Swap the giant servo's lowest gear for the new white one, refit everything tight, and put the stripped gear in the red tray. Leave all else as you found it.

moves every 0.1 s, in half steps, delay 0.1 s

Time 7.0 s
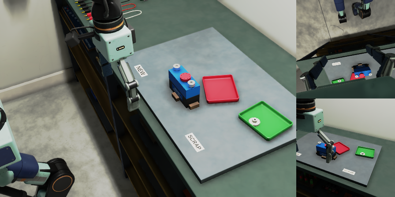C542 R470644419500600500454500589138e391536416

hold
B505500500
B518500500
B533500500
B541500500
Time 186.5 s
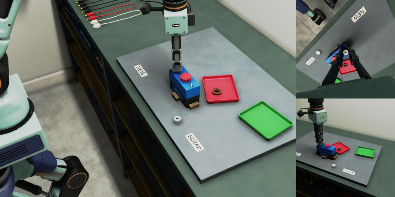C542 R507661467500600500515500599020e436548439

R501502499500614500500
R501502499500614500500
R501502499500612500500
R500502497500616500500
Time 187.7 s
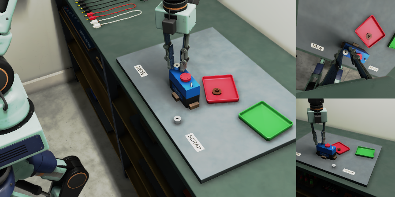C542 R507662467500600500589500454026e432548450

hold
R500500500500452500500
R500500500500402500500
R501498499500386500500
R501500499500384500500
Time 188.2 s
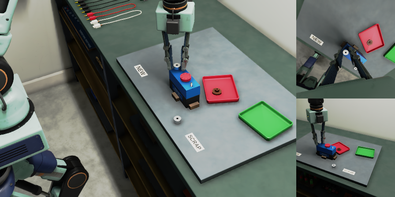C542 R507662467500600500599500488026e433548448

R500500500500384500500
R500500500500386500500e510498473
R500500500500386500500
R501500499500382500500
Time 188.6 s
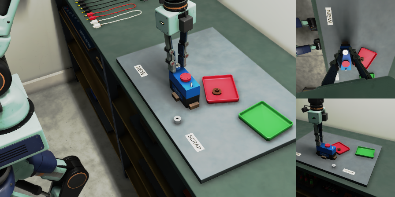C542 R507662467500600500573500568026e435548443

R500500500500382500500
R500500500500384500500
R499500499500384500500
R500500500500386500500
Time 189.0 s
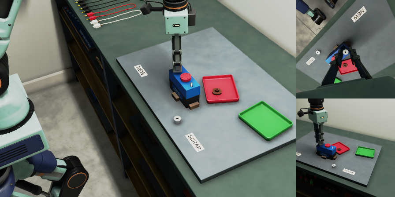C542 R507662467500600500493500600026e437548438

R500500500500384500500
R500502500500382500500
R500500500500384500500
R500500500500382500500
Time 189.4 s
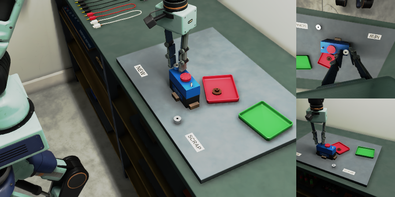C542 R507662467500600500420500560026e439548433

R500500500500384500500
R500500500500384500500e514506469
R500500500500382500500
R500500500500382500500
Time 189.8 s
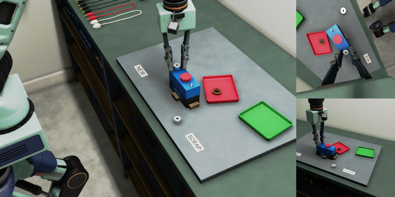C542 R507662467500600500403500477026e441549428

R500500500500386500500
R500500500500392500490
R501500499500432500500
R500500500500476500500
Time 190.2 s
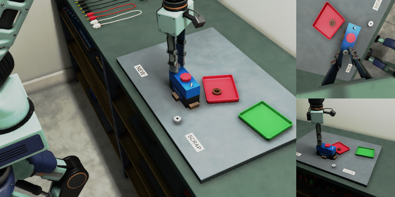C542 R507662467500600500455500411023e444551422

hold
R500500500500508500500
R500500500500548500495
R500500500500592500500
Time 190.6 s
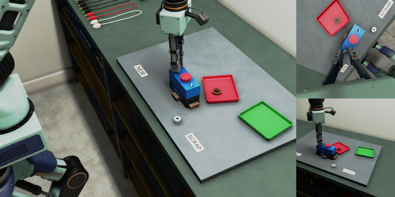C542 R507662467500600500463500407020e445551421

R500500500500610500500
R500500500500612500500
R500500500500612500500
R500500500500616500500
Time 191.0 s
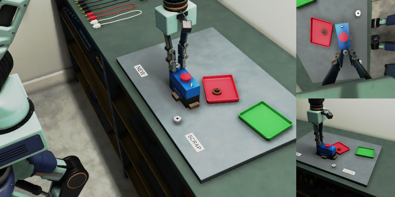C542 R507662467500600500409500458020e442550427

R500500500500614500500
R500500500500616500500
R500500500500616500500
R500502500500612500500
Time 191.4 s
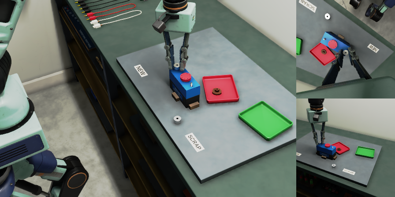C542 R507662467500600500410500543020e439548432

R500502500500612500500
R500502500500616500500
R500502500500614500500
R501502499500614500500
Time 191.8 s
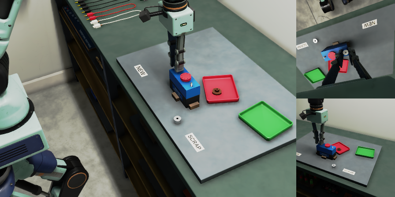C542 R507662467500600500473500596020e437548437

R501502499500612500500e496500513
R501502499500612500500
R501502499500614500500
R501502499500614500500
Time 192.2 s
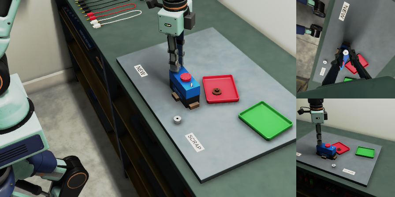C542 R507662468500600500555500583020e436548441

R501502499500616500500
R500502497500614500500
R500502497500616500500
R500502497500608500500
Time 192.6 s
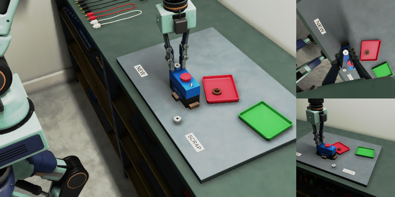C542 R507662468500600500599500512020e434548446

R501502499500578500500
R500502500499540501510
R500502500499516501506
hold
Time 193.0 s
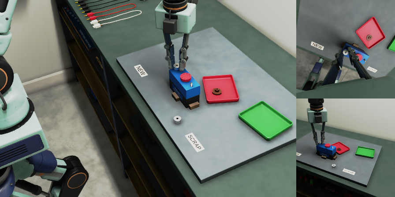C542 R507662467500600500590500456022e433548449

hold
hold
R500500500
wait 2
R500500500500452500500
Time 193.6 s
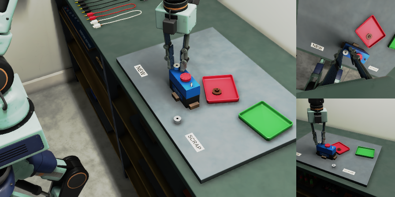C542 R507662467499600500589500454026e433549450

R500500500500402500500
R500500500501386499500
R500500500501384499500
R500500500500382500500
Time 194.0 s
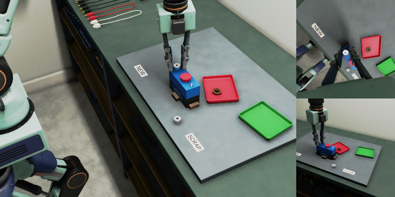C542 R507662467500600500598500520026e434548446

R500500500500382500500
R500500500500382500500
R500500500500382500500
R500500500500382500500
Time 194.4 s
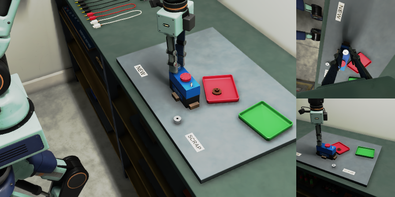C542 R507662467500600500547500588026e436548442

R500500500500384500500
R500500500500384500500
R501500499500384500500
R501500499500386500500e510502470
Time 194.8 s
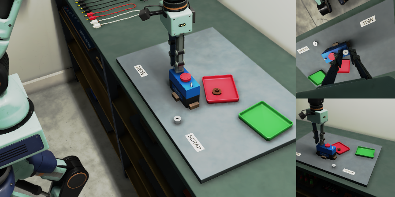C542 R507662467500600500462500592026e437548437

R500500500500384500500
R500500500500386500500
R500500500500384500500
R500500500500386500500
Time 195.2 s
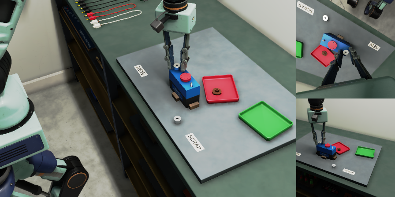C542 R507662467500600500405500530026e440549431

R500500500500384500500
R500500500500382500500
R499500499500384500500
R500500500500384500500
